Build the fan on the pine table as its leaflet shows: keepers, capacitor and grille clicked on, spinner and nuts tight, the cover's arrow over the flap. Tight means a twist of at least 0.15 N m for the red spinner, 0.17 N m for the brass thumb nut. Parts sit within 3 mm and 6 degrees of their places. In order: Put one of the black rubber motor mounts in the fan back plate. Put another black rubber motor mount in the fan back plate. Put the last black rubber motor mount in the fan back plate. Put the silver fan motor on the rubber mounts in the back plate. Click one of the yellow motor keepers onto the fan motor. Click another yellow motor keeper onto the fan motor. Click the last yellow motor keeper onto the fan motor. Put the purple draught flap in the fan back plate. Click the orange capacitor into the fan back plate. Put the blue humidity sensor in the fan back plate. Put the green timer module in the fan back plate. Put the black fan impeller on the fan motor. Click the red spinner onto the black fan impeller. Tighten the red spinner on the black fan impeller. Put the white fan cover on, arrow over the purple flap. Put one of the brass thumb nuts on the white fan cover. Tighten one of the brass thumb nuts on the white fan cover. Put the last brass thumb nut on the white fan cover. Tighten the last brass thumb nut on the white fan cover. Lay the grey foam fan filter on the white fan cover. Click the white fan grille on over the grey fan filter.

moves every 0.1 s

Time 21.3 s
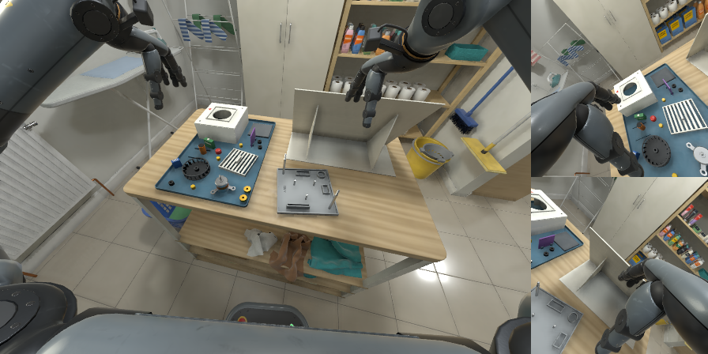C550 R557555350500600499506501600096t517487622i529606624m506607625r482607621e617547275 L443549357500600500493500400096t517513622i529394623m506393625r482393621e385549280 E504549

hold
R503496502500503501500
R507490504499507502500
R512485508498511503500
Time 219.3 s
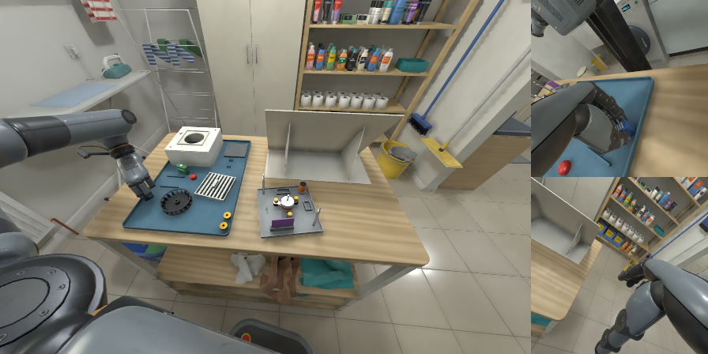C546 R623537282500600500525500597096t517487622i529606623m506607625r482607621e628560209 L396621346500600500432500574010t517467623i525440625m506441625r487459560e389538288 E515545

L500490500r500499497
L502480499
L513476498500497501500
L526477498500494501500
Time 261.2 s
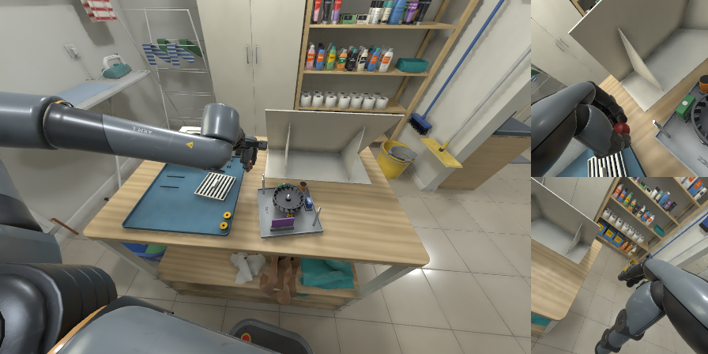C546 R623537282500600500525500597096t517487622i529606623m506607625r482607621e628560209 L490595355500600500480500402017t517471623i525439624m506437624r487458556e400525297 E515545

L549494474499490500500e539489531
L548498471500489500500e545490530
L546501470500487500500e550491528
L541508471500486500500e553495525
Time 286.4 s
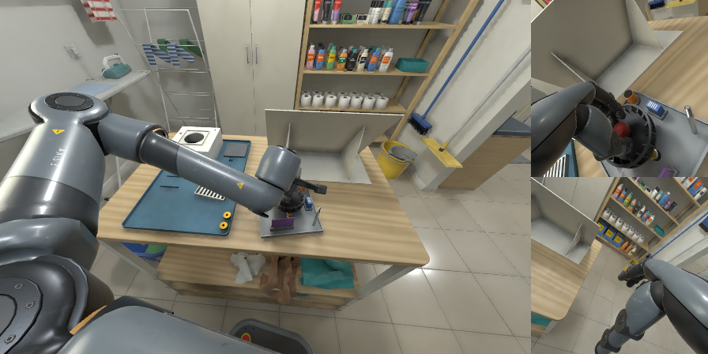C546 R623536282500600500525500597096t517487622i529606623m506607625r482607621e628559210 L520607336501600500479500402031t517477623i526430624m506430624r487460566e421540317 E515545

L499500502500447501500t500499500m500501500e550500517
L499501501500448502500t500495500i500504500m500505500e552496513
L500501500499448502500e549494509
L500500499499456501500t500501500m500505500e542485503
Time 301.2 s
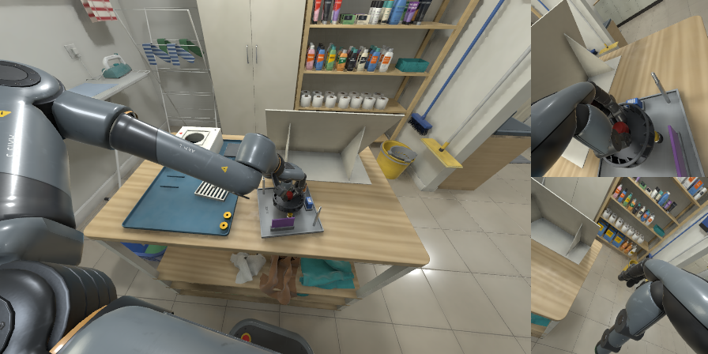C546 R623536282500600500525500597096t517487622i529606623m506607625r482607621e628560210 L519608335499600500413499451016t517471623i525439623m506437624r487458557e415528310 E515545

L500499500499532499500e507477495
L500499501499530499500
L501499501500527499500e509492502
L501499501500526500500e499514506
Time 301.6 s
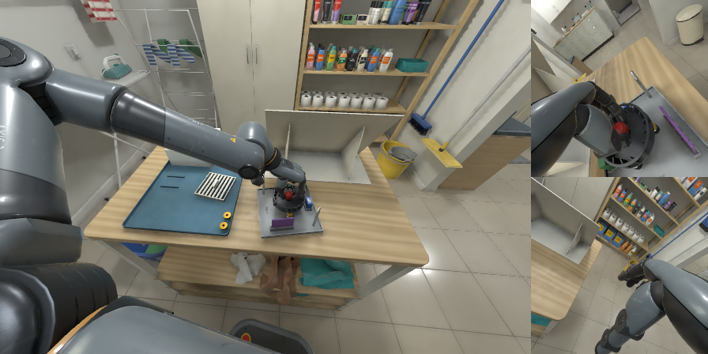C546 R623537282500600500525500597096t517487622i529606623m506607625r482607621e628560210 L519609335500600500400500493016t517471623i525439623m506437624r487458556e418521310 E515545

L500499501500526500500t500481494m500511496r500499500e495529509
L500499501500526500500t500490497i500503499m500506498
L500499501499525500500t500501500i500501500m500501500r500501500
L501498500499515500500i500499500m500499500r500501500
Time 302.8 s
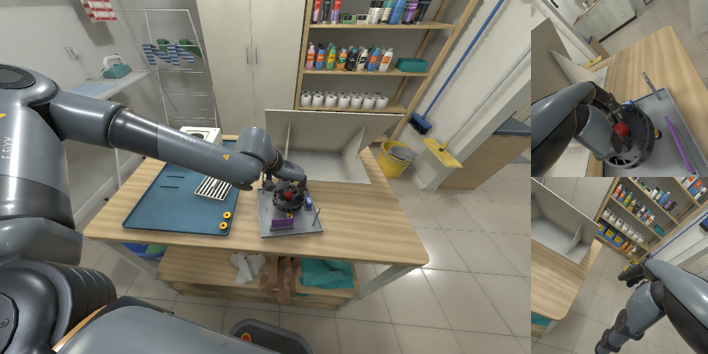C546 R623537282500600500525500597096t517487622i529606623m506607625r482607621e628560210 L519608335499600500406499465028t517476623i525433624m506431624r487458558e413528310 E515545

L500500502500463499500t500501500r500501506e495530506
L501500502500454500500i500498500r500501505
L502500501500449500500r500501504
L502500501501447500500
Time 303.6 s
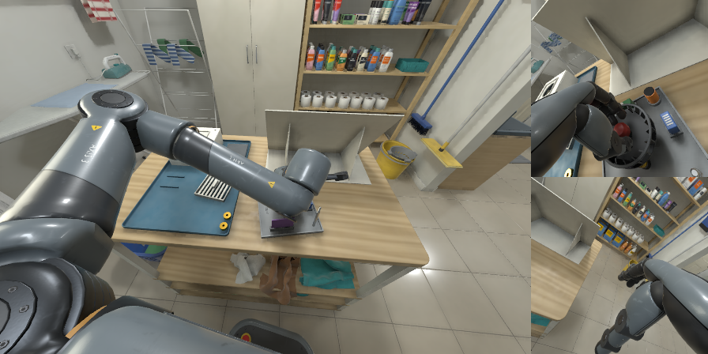C546 R623537282500600500525500597096t517487622i529606623m506607625r482607621e628560209 L519608336502600500525499403030t517477623i526430624m506431624r487460566e436540322 E515545

L500501500499454502500i500504500m500505500e544487504
L499500500500465502500t500501500i500504500m500504500e532488501
Lt500498500i500501500m500501500
L499500500499503501500t501488497i500505499m500505498r500500499
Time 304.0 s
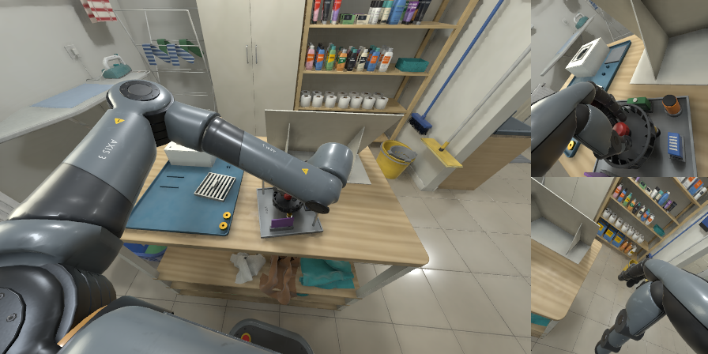C546 R623537282500600500525500597096t517487622i529606623m506607625r482607621e628560210 L519608337501600501569500427023t517475623i525435625m506436625r487460566e448537323 E515545

L500500499499522500500t502477493i499509497m500510496r500500497
L500500499500540500500t503471489i499513496m500513494e472489495
L500499499501550500500i499510496m500513494r500500497
L500499499501553500500t502472489i499511496m500515493r500500497
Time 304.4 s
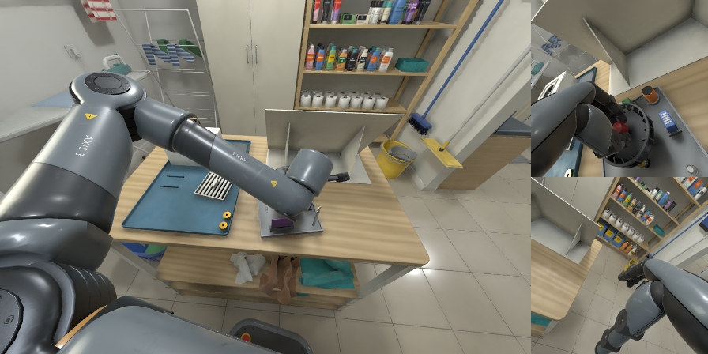C546 R623536282500600500525500597096t517487622i529606623m506607625r482607621e628559210 L520608336500600500514500401015t518470623i525439623m506436624r487460563e438534321 E515545

L499499500500553500500t502473490e451496486
L499499500500553500500t502475491i499509497m500514494r500500497
L499499500500554499500t501476492i499508498m500513495r500500497e457496480
L499499500500554499500t501479492i500506498m500512495
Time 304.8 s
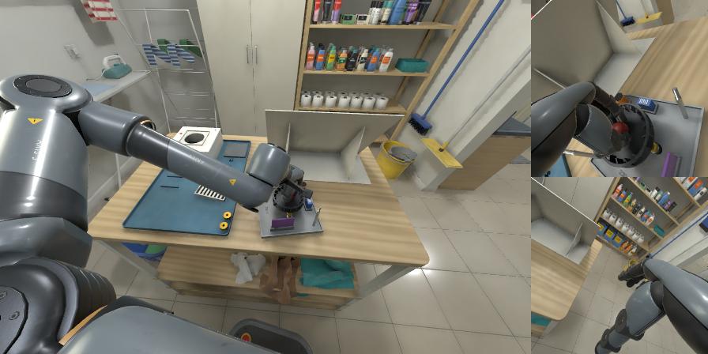C546 R623537282500600500525500597096t517487622i529606623m506607625r482607621e628560210 L520609335499600499438499421015t517470623i525439624m506436624r487460559e419533315 E515545

L499499500501549499500t501481494m500511496r500499498
L499499500500541499500t500483495i500505499m500509497r500499498e492486490
L500499501500536499500t500485495m500510496
L500499501500533499500t500486496i500504499m500510496r500499499
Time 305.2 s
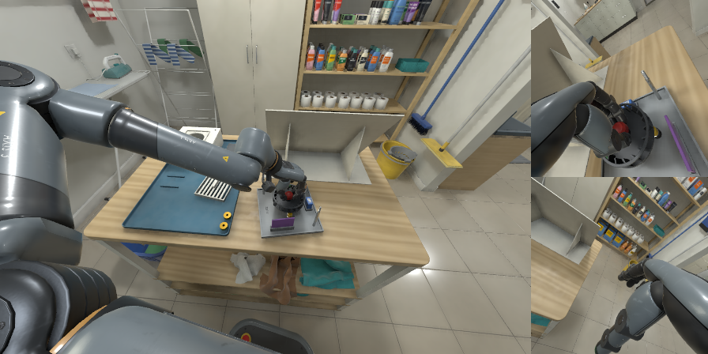C546 R623537282500600500525500597096t517487622i529606623m506607625r482607621e628560210 L519609335499600500405499470016t517470623i525439624m506436624r487459557e414527310 E515545

L500499501500530500500t500486496m500509497
L500499501500529500500t499487497r500499499e505505505
L500499501500529500500i500503499m500508497e500524509
L500499501500528499500t500493498i500501499m500504498
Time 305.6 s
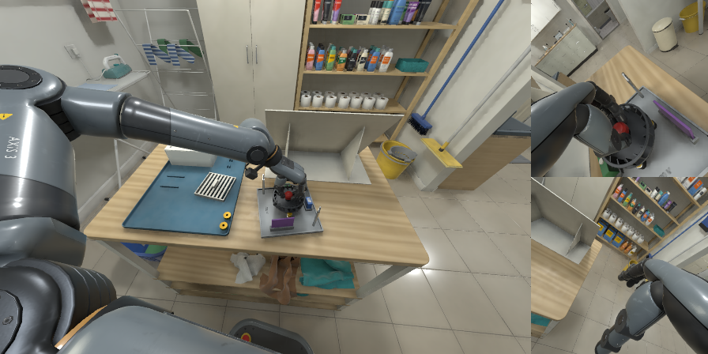C546 R623537282500600500525500597096t517487622i529606623m506607625r482607621e628560210 L519609335499600500401499513017t517471623i525439624m506437625r486458556e416529312 E515545

L500499501500526499500t500499500i500499500m500499500r500500501
L501499500500518500500t500501500i500499500m500499500
L501499500499508500500t500502500i500499500m500498500
Lt499502499i500498500
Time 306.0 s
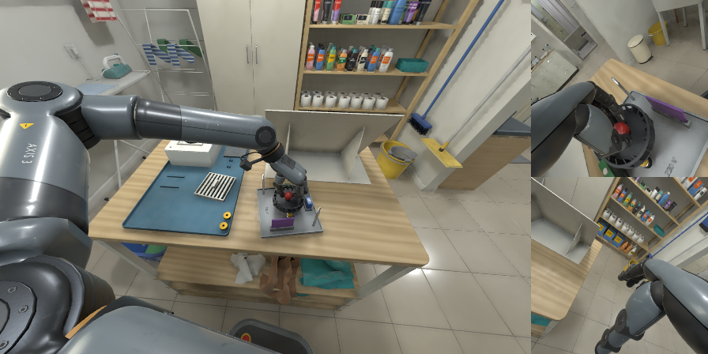C546 R623537282500600500525500597096t517487622i529606623m506607625r482607621e628560210 L518609335500600500406500534021t518473624i525437624m506435625r486458557e417535314 E515545

Lt499503499i500496500m500497499
Lt499504500i501494501m500495500r500502504
Lt499504500r500502506
Lt499502500i500496500r500502507
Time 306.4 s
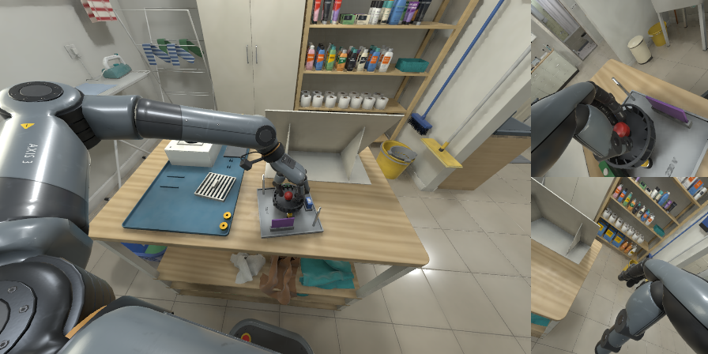C546 R623537282500600500525500597096t517487622i529606623m506607625r482607621e628560209 L519609335500600500406500534030t517477623i525431625m506430625r487460562e418535314 E515545

L500500500500495500500i500498500r500500505
L500500500500488500500r500500504
L501499500500480500500e496484493
L500500500501474500500t500500501
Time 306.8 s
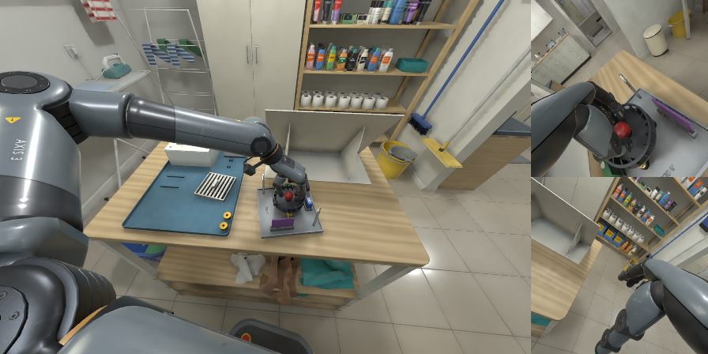C546 R623537282500600500525500597096t517487622i529606623m506607625r482607621e628560209 L519608335500600500401500512031t516477623i526430625m506430625r487460566e416531313 E515545

L500500500501471500500
L501500499500470500500e494493494
L501500499499468500500e489514498
L500500500500466499500e487525500
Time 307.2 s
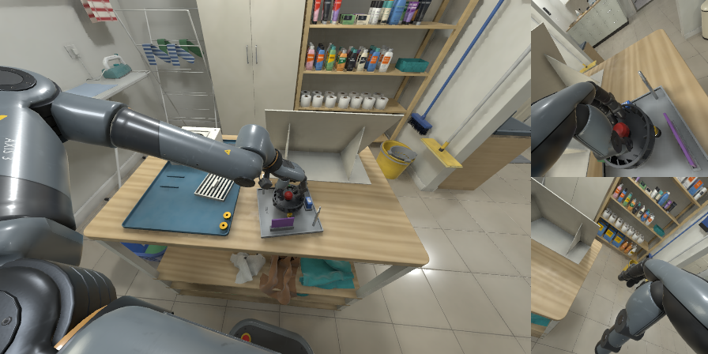C546 R623537282500600500525500597096t517487622i529606623m506607625r482607621e628560210 L519608335499600499404499472031t516477624i526430625m506429625r487460567e413529310 E515545

L500500502501464499500
L501500502500458500500
L501500501500451500500
L501500501501448500500e530508518
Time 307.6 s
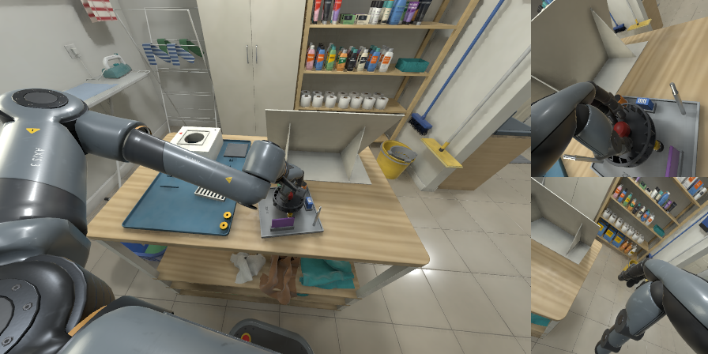C546 R623536282500600500525500597096t517487622i529606623m506607625r482607621e628559210 L519608335500600499448499415031t516477624i526430625m506429625r487460567e415537314 E515545

L501500502500447500500
L500500502500447500500
L500500501500447501500t500496500i500502500m500503500e550505516
L500500501500447502500t500494500i500504500m500505500
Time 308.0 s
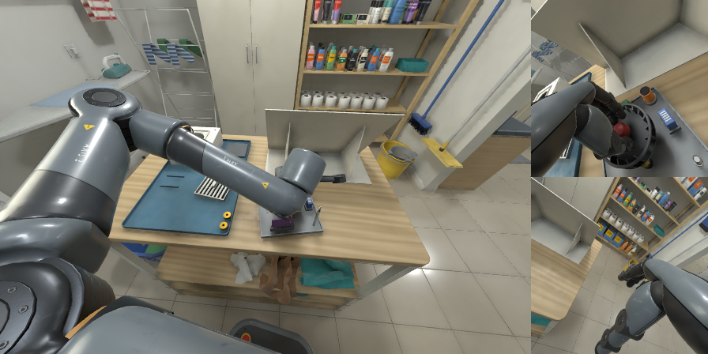C546 R623536282500600500525500597096t517487622i529606623m506607625r482607621e628559210 L520608336501600500525500403029t516476624i526431625m506431625r487460567e433539321 E515545

L499500500499450502500t500494500i500505500m500505500e547495507
L499501499499460501500t500499500i500505500m500505500e537486502
L499500500500473501500t501498499i500502500m500501500
L499500500500493501500t502491498i500502500m500503499r500500499
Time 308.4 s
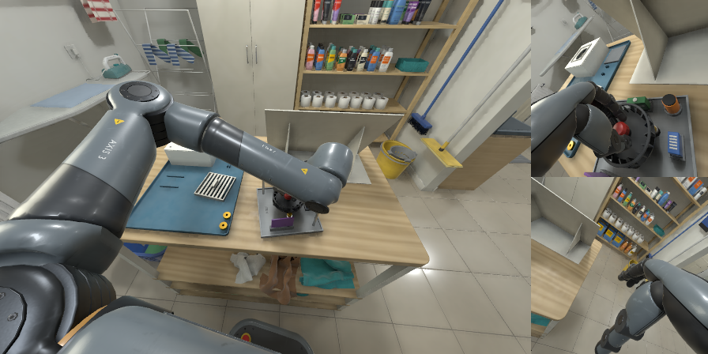C546 R623537282500600500525500597096t517487622i529606623m506607625r482607621e628559210 L519608337501600501568500427022t516474624i525435625m506435625r487460567e448538323 E515545

L500500500499512501500t502481495i500506498m500507497r500500497
L500500500500531501500t503473491i499511497m500512495e480491497
L500500500500546500500t502474490i499510496m500512494r500500497
L499499500500552500500t502475491i499509497m500513495r500500497
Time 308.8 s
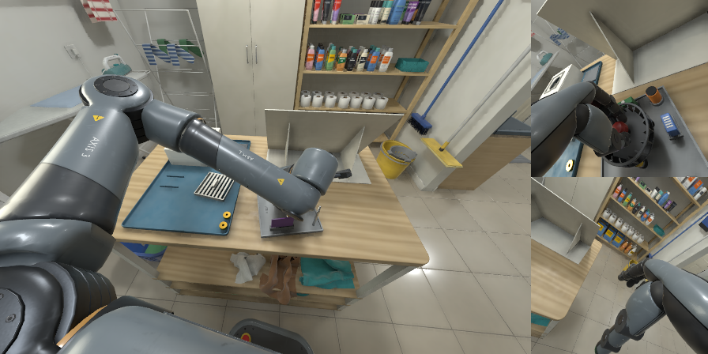C546 R623536282500600500525500597096t517487622i529606623m506607625r482607621e628559210 L520608336500600499524500403015t517469623i525439624m506436624r487460563e440535322 E515545

L499499500501553499500t501477492i499508497r500500497e452494487
L499499500501553499500t501478493i499507498m500512496r500500497
L499499500500554500500t501480493i500505498m500510496r500500497
L499499500500554500500t500482494i500504499m500508497e461494480
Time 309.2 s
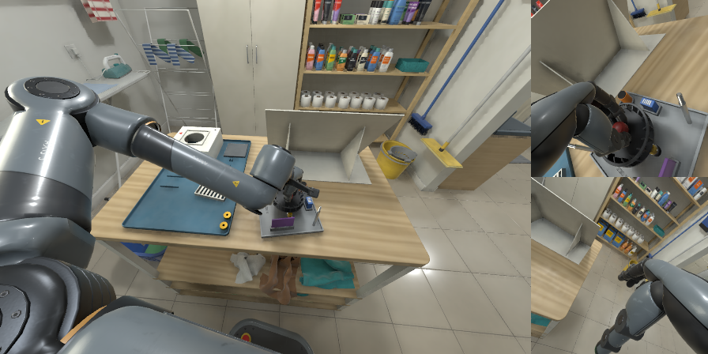C546 R623536282500600500525500597096t517487622i529606623m506607625r482607621e628559210 L520608335499600499447499415016t517470623i525438624m506436625r487460559e421534316 E515545

L499499500501552499500t500485495i500503499m500507497r500499497
L500499501500545499500t500486496
L500499501500538499500t500487496m500508497e498484493
L500499501500534499500t500486496r500499499
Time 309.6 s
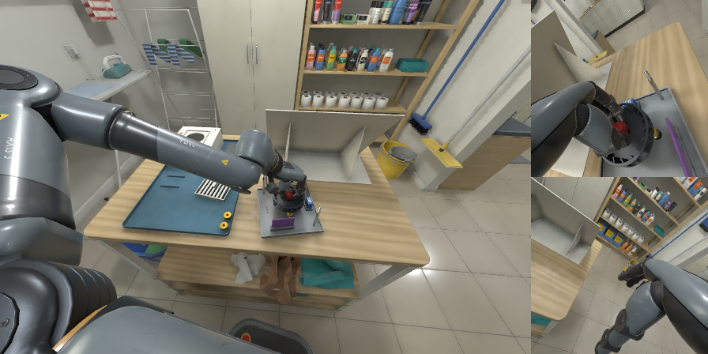C546 R623536282500600500525500597096t517487622i529606623m506607625r482607621e628560210 L519609335499600500407499464017t517470623i525438624m506436624r487459557e414529310 E515545

L500499501500532499500r500498499
L500499501500530499500m500509497e507497503
L501499501500529500500e501516507
L501499501500529500500t499489497i500503499m500506498e501527510
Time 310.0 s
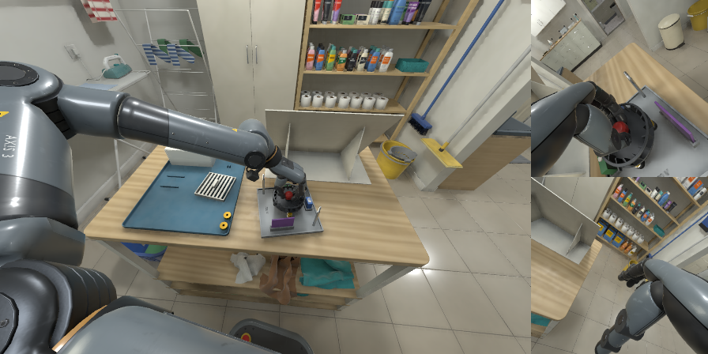C546 R623537282500600500525500597096t517487622i529606623m506607625r482607621e628560210 L519609335499600500400499508017t517470623i525438624m506436625r486457556e416528311 E515545

L500499501500527499500t500497499i500501500m500502499
L501499501500521499500t500501500i500499500m500499500r500501500
L502499500500505500500t500501500i500498500m500499500
L502499500500488500500t500501500i500498500m500498500
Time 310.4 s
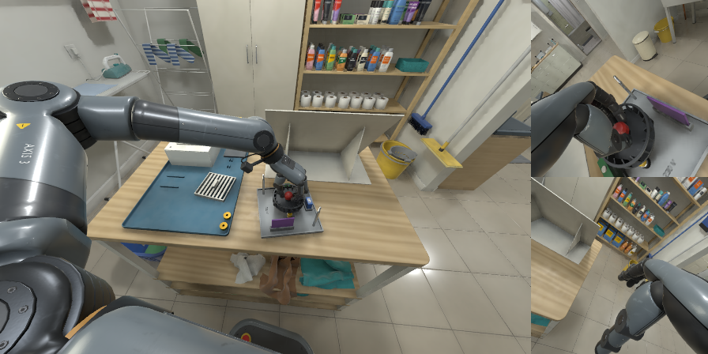C546 R623537282500600500525500597096t517487622i529606623m506607625r482607621e628560209 L519609335499600500403499525021t518473624i525436624m506435625r486458556e417535314 E515545

L501499501500477500500t499501500i500497500m500497500e496480492
L501499501500471500500t499504500i500495501m500495500r500500502
L501499500500469500500t499505500r500501505
L501500499500469499500i500496501r500500506e490504495
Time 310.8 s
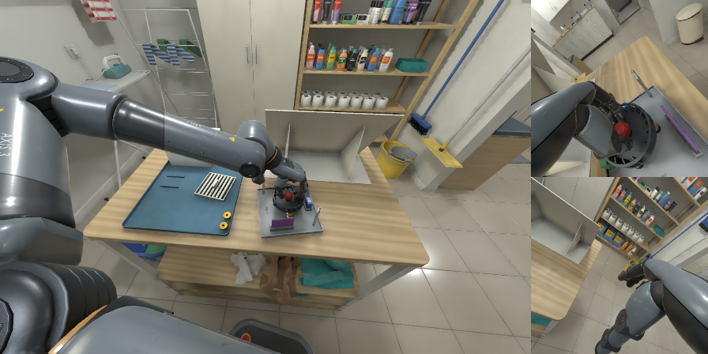C546 R623537282500600500525500597096t517487622i529606623m506607625r482607621e628560210 L519608335499600500402499482029t517477624i525432625m506430625r487458559e415527310 E515545

L501500499500467499500t500501500i500498500r500501505
L500500500500466499500r500501505
L500500501500461500500i500499500r500501504
L501500501500453500500r500501503
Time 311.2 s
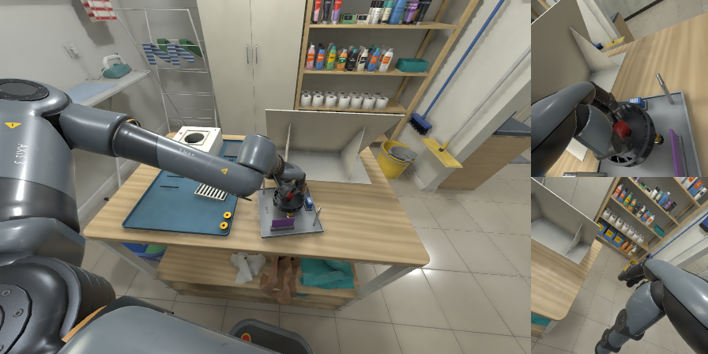C546 R623536282500600500525500597096t517487622i529606623m506607625r482607621e628560210 L519608335499600499426499432031t517477624i526430625m506430625r487459565e413533311 E515545

L502499502500448499500
L502500502501447500500r500500501e537504520
L500501501500447501500
L500500501500447501500t500499500i500501500m500501500
